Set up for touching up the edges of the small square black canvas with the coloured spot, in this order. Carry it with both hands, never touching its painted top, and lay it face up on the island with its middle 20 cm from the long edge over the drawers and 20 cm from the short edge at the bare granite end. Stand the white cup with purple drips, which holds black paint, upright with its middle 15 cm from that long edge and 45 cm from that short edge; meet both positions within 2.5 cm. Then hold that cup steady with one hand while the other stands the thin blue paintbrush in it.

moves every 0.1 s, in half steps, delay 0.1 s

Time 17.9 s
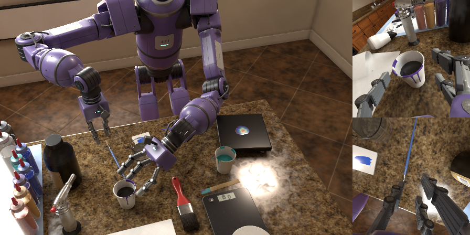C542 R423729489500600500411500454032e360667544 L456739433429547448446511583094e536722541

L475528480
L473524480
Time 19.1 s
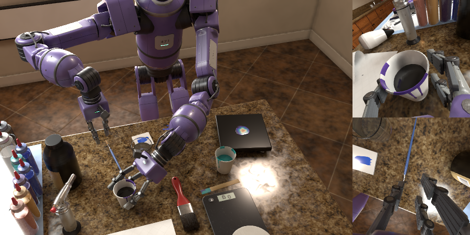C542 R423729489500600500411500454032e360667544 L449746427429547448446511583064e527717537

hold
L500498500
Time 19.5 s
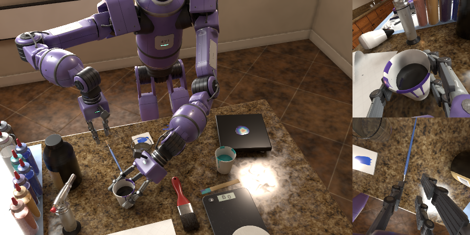C542 R423729489500600500411500454032e360667544 L449745427429547448446511583063e527717537

L500468500
L500472500
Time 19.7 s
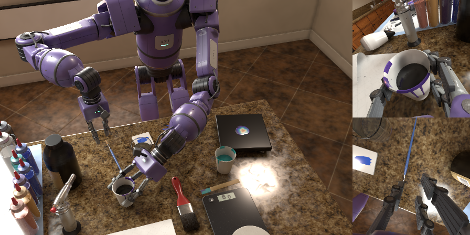C542 R424729489500600500411500454032e360667544 L449742427429547447446511583063e528717537

L502482500
hold
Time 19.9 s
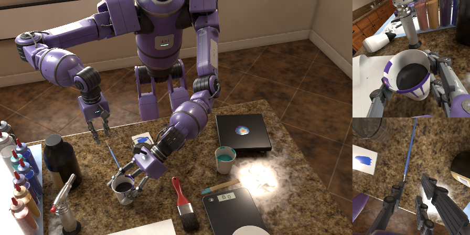C542 R423729489500600500411500454032e360667544 L449740427429547447446511583062e528716536

hold
hold
L498480500
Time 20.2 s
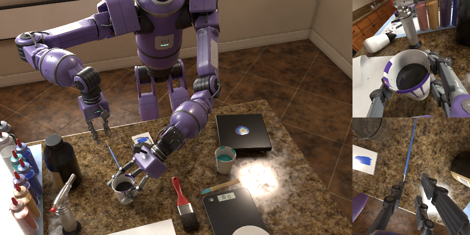C542 R424729489500600500411500454032e360667544 L449740427429547448446511583062e528716536

L498456500
L500438500e505486492
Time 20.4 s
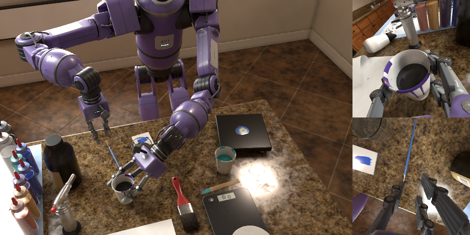C542 R424729488500600500411500454032e360667544 L449737427429547447446511583062e529715535

L502432504
L507432511
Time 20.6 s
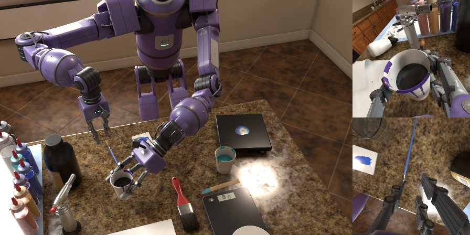C542 R424729489500600500411500454032e360667544 L449730428429547448446511583062e530713535

L515438519
L523460538500504500500
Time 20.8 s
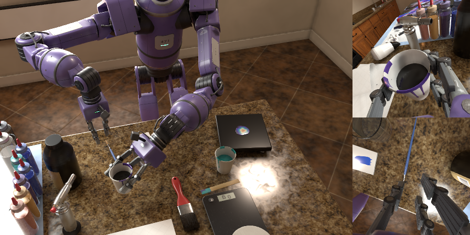C542 R423729489500600500411500454032e360667544 L450722429429547447445511583062e533713534

L532482553500506502500
L537496559500506502500
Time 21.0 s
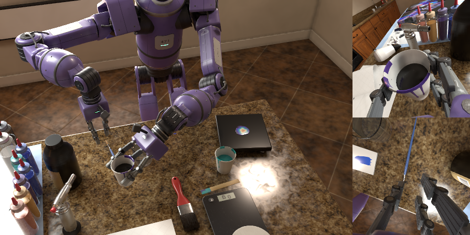C542 R423729489500600500411500454032e360667544 L453718434428547448447511584062e538716536

L539500561500506500500
L539502561500506500500
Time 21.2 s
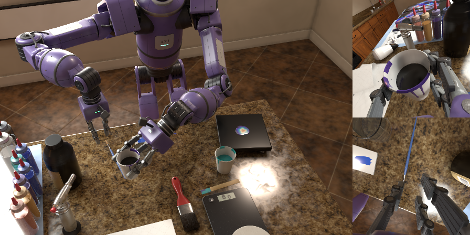C542 R424729489500600500411500454032e359667544 L457718440427547450448511585062e544720540

L537502561500506500500e541536537
L537500561502506500500
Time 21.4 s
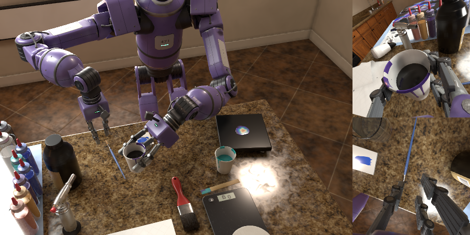C542 R423729489500600500411500454032e359667544 L462718447427547451450511586062e549724544

L537500561502506500500
L539502561500506500500
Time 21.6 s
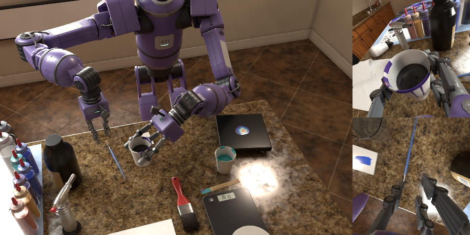C542 R423729489500600500411500454032e359667544 L466718454426547452451511587062e554727548

L537502561500508502500
L537502561
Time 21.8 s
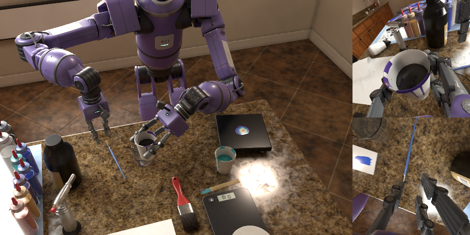C542 R424729489500600500411500454032e359667544 L470718461425547454453511588062e559730552

L537502561500506500500
L537502561500508500500
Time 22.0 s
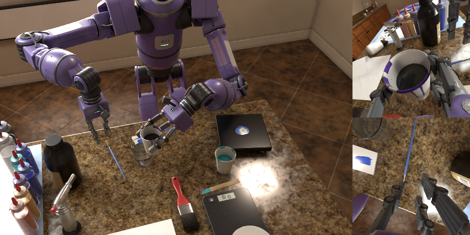C542 R424729489500600500411500454032e359667544 L474718467424547455454511588062e564732557

L539500561e535518541
L539500561502506500500
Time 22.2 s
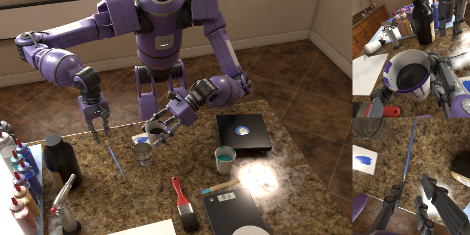C542 R423729489500600500411500454032e359667544 L479718474423547457457511589062e568734562

L537502561502506500500
L537502559500506500500
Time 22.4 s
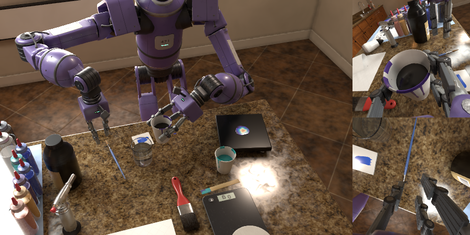C542 R424729489500600500411500454032e359667544 L483718481422547458458511590062e572735566

L537506559500506500500
L536510557500506500500
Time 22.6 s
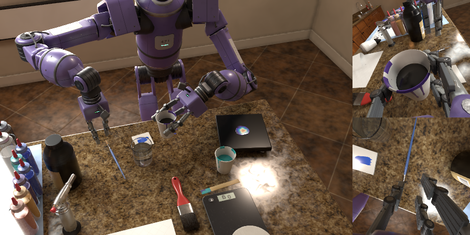C542 R424729489500600500411500454032e359667544 L487718487421547460460511591062e576736572

L532512551500506500500
L529516542500506500500
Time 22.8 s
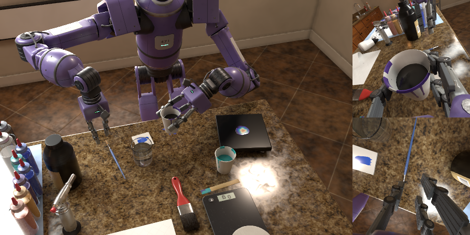C542 R424729489500600500411500454032e359667544 L491720494421547461462511592062e580737577

L523518536
L520524532502504502500
